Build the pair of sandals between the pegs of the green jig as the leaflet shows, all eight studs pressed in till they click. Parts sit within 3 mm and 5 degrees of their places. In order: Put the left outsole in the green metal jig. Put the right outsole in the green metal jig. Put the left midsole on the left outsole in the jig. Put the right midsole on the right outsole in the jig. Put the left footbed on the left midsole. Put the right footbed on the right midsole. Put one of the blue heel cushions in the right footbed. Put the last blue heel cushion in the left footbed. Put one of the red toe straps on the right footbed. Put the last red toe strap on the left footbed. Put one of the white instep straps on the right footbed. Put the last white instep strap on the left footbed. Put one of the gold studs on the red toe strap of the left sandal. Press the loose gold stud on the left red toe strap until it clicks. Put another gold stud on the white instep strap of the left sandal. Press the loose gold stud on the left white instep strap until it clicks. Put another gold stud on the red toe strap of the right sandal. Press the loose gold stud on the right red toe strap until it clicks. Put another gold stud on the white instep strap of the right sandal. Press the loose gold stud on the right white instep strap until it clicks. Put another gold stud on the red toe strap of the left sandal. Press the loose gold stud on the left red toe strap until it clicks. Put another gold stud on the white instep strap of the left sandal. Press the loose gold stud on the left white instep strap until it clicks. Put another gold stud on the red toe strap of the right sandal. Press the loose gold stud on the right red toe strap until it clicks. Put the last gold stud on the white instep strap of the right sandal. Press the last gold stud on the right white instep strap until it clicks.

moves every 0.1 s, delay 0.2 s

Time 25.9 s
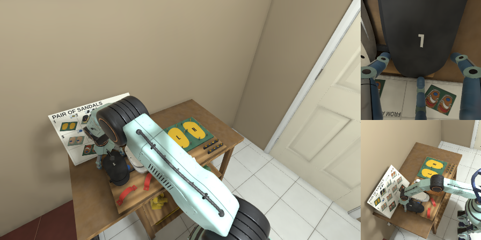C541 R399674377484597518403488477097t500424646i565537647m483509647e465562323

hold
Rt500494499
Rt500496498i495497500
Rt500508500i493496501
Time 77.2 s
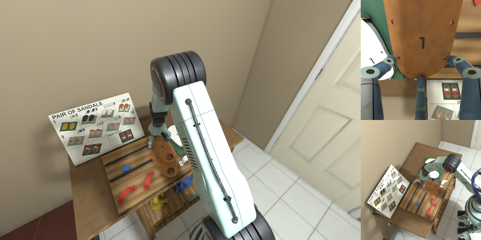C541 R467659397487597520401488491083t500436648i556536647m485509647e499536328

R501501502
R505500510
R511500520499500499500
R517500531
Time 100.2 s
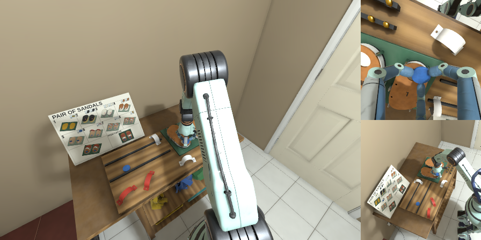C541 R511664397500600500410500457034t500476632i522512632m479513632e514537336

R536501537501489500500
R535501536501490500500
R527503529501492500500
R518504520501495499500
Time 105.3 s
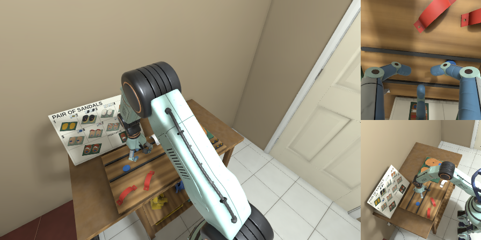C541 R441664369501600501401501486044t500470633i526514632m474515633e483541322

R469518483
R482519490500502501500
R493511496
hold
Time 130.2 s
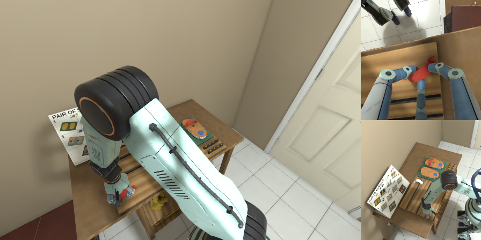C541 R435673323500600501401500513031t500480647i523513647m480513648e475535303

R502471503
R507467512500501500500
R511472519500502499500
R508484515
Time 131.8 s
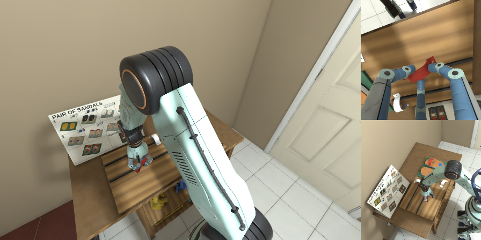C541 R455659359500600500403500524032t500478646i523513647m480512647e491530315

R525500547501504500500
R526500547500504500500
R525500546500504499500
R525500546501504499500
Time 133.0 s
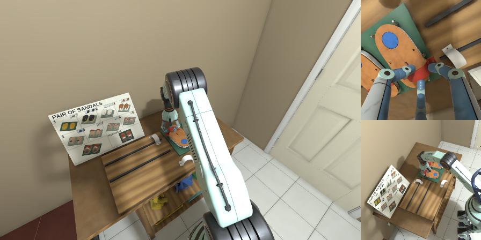C541 R487659418501600499409501542032t500478646i523513647m480512647e504551344

R502501503
hold
hold
R500505500504499502500
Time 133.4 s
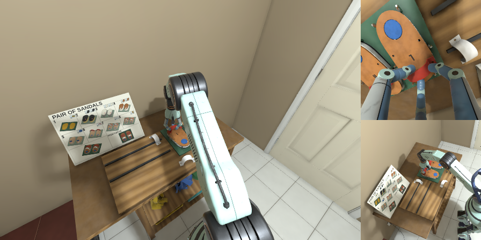C541 R489660422501600500410501543032t500478646i523513647m480512647e506555348

R501509499506499503500
R501510499505499502500
R501510499503499501500
R500507500
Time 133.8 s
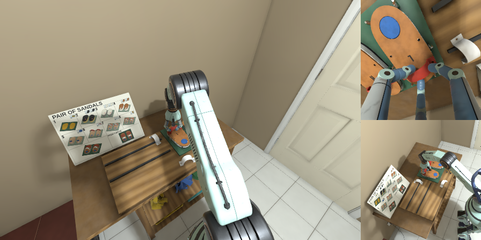C541 R489663422498600506409496542032t500478646i523513647m480512647e507554347

hold
Rt500501501m503498499
hold
Rt500499500i501501500m499501500
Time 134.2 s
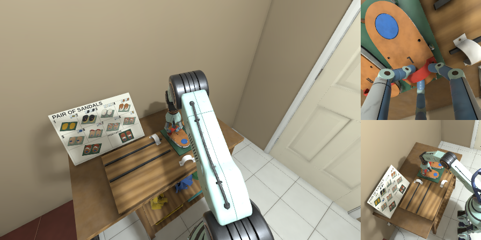C541 R489665422498600507409495541031t500479646i523513647m480511647e507554347

Rm499500500
hold
Rt500499500i501501500m499500500
Rt500499500
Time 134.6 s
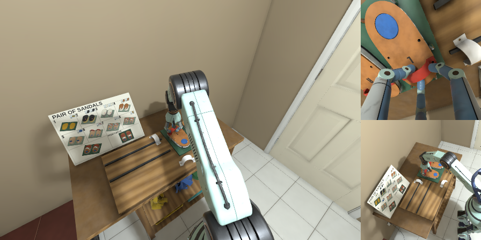C541 R489665422498600507409495541033t500478647i524514647m480512647e507554347

Rm499501500
Rt500499500
Rm499501500
Rt500499500
Rt500499500m499500500
Rm499500500
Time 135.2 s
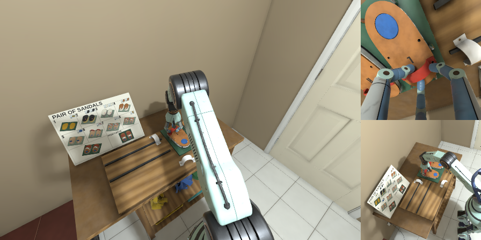C541 R489665422498600507409495541036t500475647i524514647m478513647e507554347

Rt500499500
Rt500499500m499501500
R500498500t500496500m497502500
R499490499500501500500t500497500
R495482498499502500500
R482483492498507500500
R468489487498513500500
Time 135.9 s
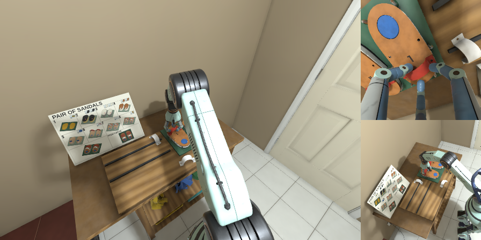C541 R488661422498600507410495543041t500472647i524514647m475514647e506552346

R461496483497515499500
R461500483497515499500
R462503484497515499500
R464505485497514500500
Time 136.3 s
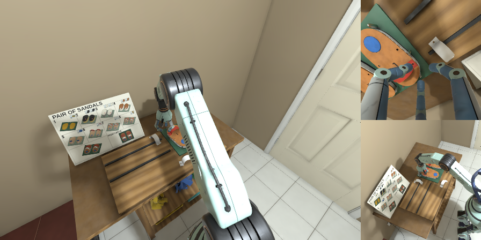C541 R475658416499600504419497559041t500472647i524514647m475514647e501551343

R472509488498510500500
R483509493499505500500
R492506496
R498502499500501500500
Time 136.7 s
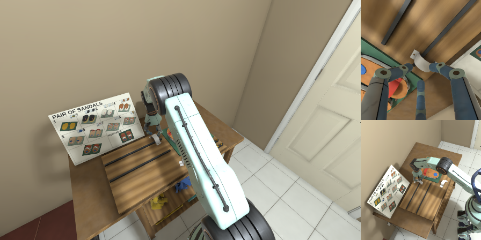C541 R461661410501600501431500572041t500472647i524514647m475514647e493554342

hold
R500500500
R501501500
R503504500
R504507500
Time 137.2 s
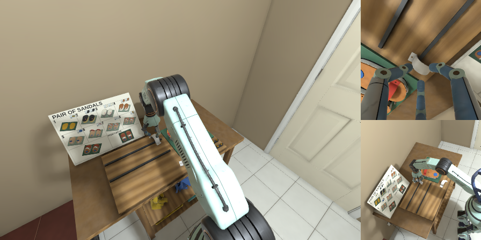C541 R460662409501600501432500573041t500472647i524514647m475514647e492555342

R503509500
R501509500
R500509500
R500509500
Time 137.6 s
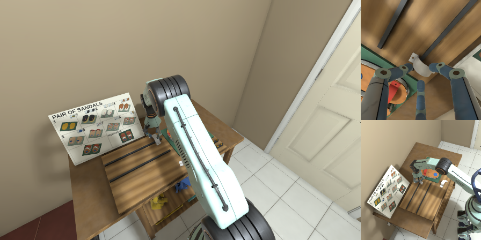C541 R461665409501600501432500573041t500472647i524514647m475514647e492556342

R500507501
R500505501
R500503500
hold
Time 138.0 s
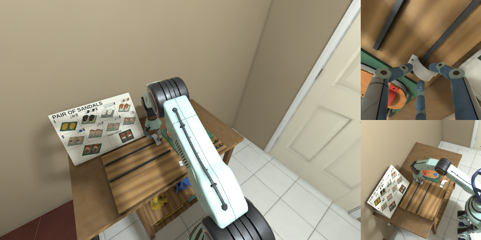C541 R461669410501600501432500573041t500472647i524514647m475514647e492558344

hold
hold
Ri499499500m502499500
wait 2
Ri499499500m502499500
Ri499499500
Ri498499500m502499500
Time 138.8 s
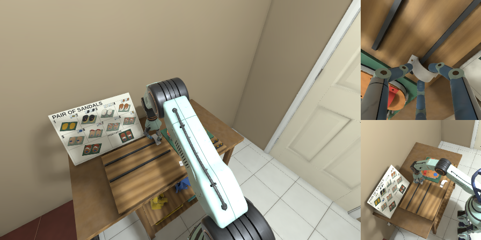C541 R461669409501600501432500573038t500472647i523513647m477513647e492558344

Rm502499500
Rm502499499
Ri498499500m503498499
hold
Ri497500499
Ri496500499m503500499
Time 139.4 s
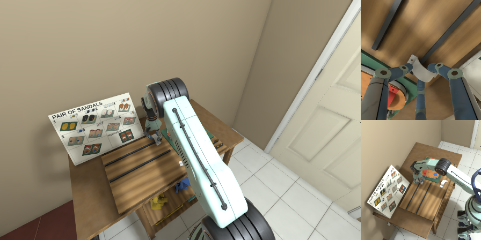C541 R461669409501600501432500573036t500472647i522512647m479512647e492558344

R500498500
R500488500
R500476500
R502466501
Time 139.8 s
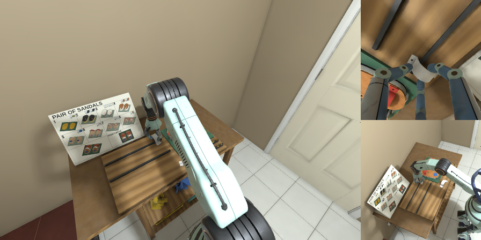C541 R461668409501600501432500573036t500472647i522513647m479512647e492558343

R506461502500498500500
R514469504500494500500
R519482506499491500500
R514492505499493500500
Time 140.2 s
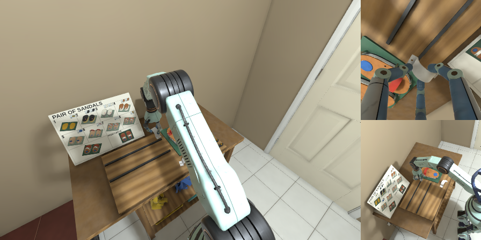C541 R463653410500600501430499571036t500472647i522513647m479512647e494551340

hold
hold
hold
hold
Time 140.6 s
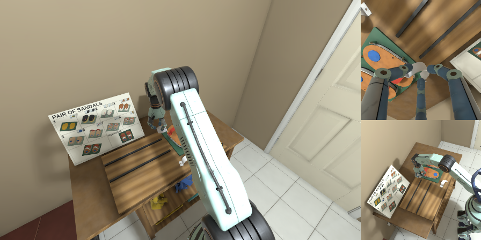C541 R468650412500600500424500565032t500472647i519512647m481512646e498548340

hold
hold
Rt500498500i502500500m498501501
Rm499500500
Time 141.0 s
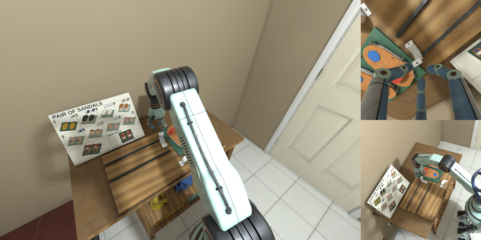C541 R468650412500600500424500565033t500471647i519512646m481512646e498548340

Ri503501501m499500500
Rt500498500i503501501m499500500
Ri503501501m499500500
Ri503501501m499500500
Rt500499500i503501501m499500500
Ri503502501
Ri503502501m499501500
hold
Ri503502501
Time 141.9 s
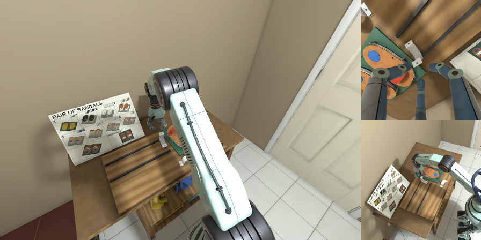C541 R468650412500600500424500565041t500468647i525514648m479512646e498548340

Rm499500500
Ri503502501m499500500
R500500500500501500500i514508500m494503500
R500501500500505500500i514508500
R500502501499509499500i514508499m495503500
R500502502498513499500i513508498
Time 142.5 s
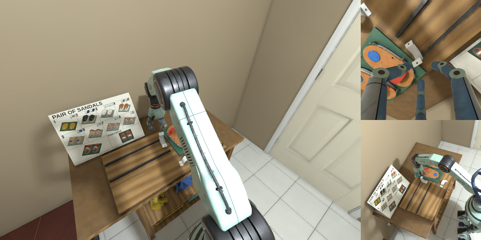C541 R468650412500600500425500567051t500468647i535520650m476514646e498548340

R500503502498516499500i513508497
R500503502498518498500i510506498
R500503502498518498500
R500504502498517498500i503501499
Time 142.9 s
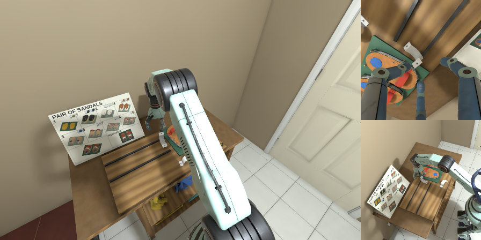C541 R468651412502600497441503581066t500468647i551530648m472516646e497551342

R500504502498518498500
R500503502498518498500
R500503502498517498500
R500503502498517498500
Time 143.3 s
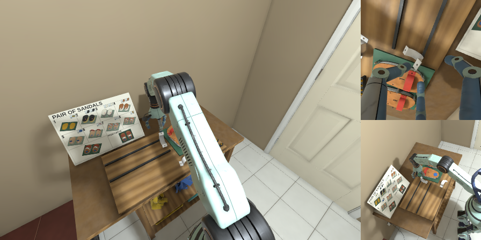C541 R468653413503600494463507592069t500468647i555531647m472516646e496554343

R500503502499518497500
R501504501499518497500
R500503502499517497500
R500503502498517497500
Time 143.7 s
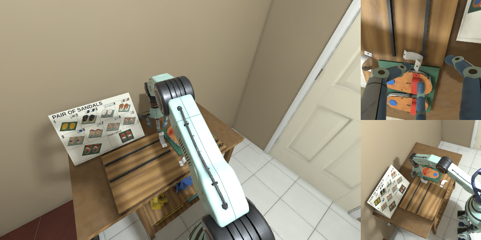C541 R468654414505599490489510599069t500468647i555532646m472516646e496558346

R500503502498518497500
R500503502499518496500
R500504502499517496500
R500504502499517496500
